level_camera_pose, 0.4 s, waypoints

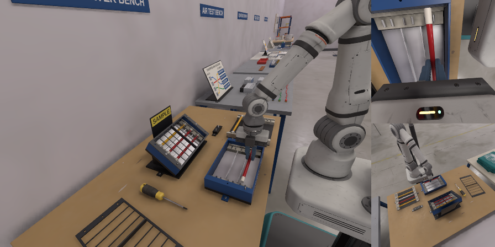R 223 460 559, 2 100 0, 87 -2 -49, 10. Base. Camera 532, -4 46 89, 100 8 0
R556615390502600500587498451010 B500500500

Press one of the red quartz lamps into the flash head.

R556623389502600500587498451000
